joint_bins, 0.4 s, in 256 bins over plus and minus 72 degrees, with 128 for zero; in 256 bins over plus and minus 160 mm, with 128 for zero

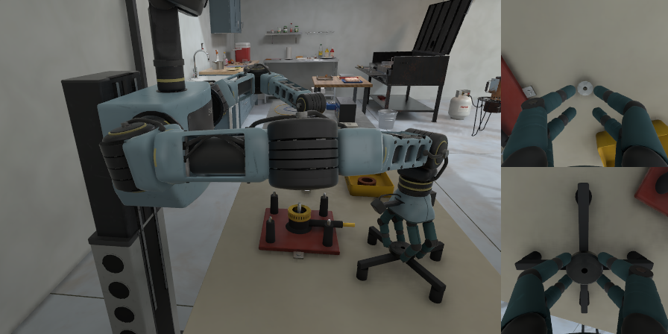R joints 100 18 -110 68 105 -78 -68, 565 -97 53, 0 0 -100, -42 91 0, 35, tips 19 -25 131, 19 26 131, -19 25 131, -19 -26 131. L joints 115 70 -118 129 -86 81 129, 373 248 67, -1 0 -100, 32 95 0, 24, tips 18 20 131, 19 -20 131, -19 -20 131, -19 20 131. Torso joints 686. Base. Camera 328 -699 474, -13 92 -38, 99 13 -2

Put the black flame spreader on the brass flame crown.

136 130 129 136 132 124 133 46 128 128 128 128 128 128 128 128 128 128 128 128 128 128 128 128 128 128 128 56 128 128 128 128 128 128 128 128 128 128 128 128 128 128 128 128
